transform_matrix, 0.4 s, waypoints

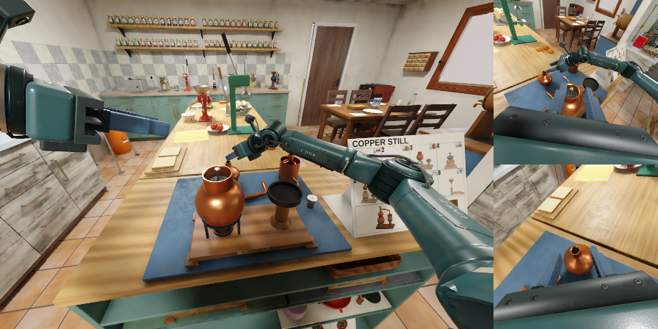R 675 -144 160, 68 42 -60, 52 -86 -1, 54. L 404 41 376, 47 -78 -40, -86 -52 0, 33. Base. Head -17 31. Camera 116 -25 458, 82 -24 -51, -28 -96 0
right matrix: 0.519 0.517 0.680 0.675 0.308 -0.856 0.416 -0.144 0.797 -0.007 -0.603 0.160; gripper: 0.054
left matrix: 0.207 -0.856 0.474 0.404 -0.346 -0.517 -0.783 0.041 0.915 -0.002 -0.403 0.376; gripper: 0.033
base: 0.000 0.000 0.000
head: -0.288 0.540

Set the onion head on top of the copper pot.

right matrix: 0.515 0.527 0.677 0.707 0.314 -0.850 0.422 -0.120 0.798 -0.005 -0.603 0.109
left matrix: 0.206 -0.857 0.473 0.404 -0.344 -0.516 -0.784 0.041 0.916 -0.001 -0.402 0.377
